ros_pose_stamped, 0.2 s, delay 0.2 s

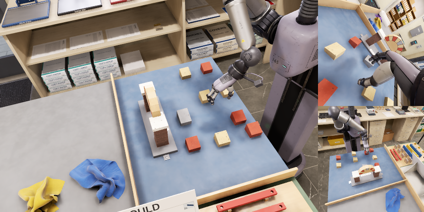R 406 -19 136, -1 -6 -100, 97 -25 1, 59, tips 12 3 104, 20 75 105, 5 75 105, -8 34 56. Base. Camera 898 499 868, -27 -63 -73, -86 49 -10
pose: {position: {x: 0.4057, y: -0.0190, z: 0.1362}, orientation: {x: 0.792, y: 0.610, z: -0.022, w: 0.021}}
gripper: {position: 0.0589}
thumb: {thumb_x: 0.0125, thumb_y: 0.0034, thumb_z: 0.1044}
index: {index_x: 0.0196, index_y: 0.0750, index_z: 0.1050}
middle: {middle_x: 0.0052, middle_y: 0.0748, middle_z: 0.1047}
ring: {ring_x: -0.0084, ring_y: 0.0336, ring_z: 0.0556}
base: {forward: 0.0000, left: 0.0000, turn_left: 0.000}

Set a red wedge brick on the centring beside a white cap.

pose: {position: {x: 0.3348, y: 0.0204, z: 0.0806}, orientation: {x: 0.791, y: 0.611, z: -0.036, w: 0.026}}
gripper: {position: 0.0593}
thumb: {thumb_x: 0.0125, thumb_y: 0.0033, thumb_z: 0.1044}
index: {index_x: 0.0196, index_y: 0.0755, index_z: 0.1050}
middle: {middle_x: 0.0051, middle_y: 0.0750, middle_z: 0.1047}
ring: {ring_x: -0.0083, ring_y: 0.0337, ring_z: 0.0550}
base: {forward: 0.0000, left: 0.0002, turn_left: 0.000}
